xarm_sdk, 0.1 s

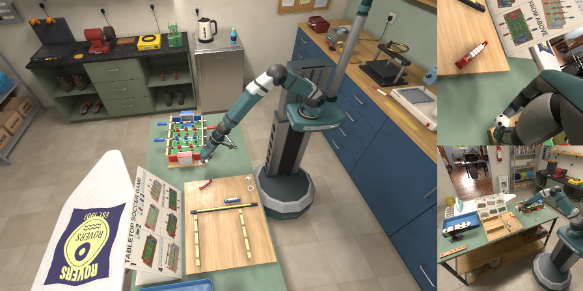R 242 -631 66, -18 -10 -98, 52 -85 -1, 8, tips 15 30 124, 15 62 125, 7 45 63. Base. Camera 1041 -588 1053, -68 3 -74, 9 100 -4
arm.set_servo_cartesian([242.2, -631.3, 65.5, -179.6, 11.9, 31.4])
arm.set_gripper_position(70)
arm.move_thumb(15.0, 30.4, 123.9)
arm.move_index(15.4, 62.0, 124.9)
arm.move_middle(6.5, 44.7, 62.6)
base.move(0.0, 0.0, 0.0)

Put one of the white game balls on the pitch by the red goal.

arm.set_servo_cartesian([217.5, -660.2, 56.7, -179.9, 12.4, 28.8])
arm.set_gripper_position(0)
arm.move_thumb(16.0, 36.4, 122.4)
arm.move_index(16.2, 56.0, 123.1)
arm.move_middle(6.5, 44.7, 62.5)
base.move(0.1, 0.0, 0.0)
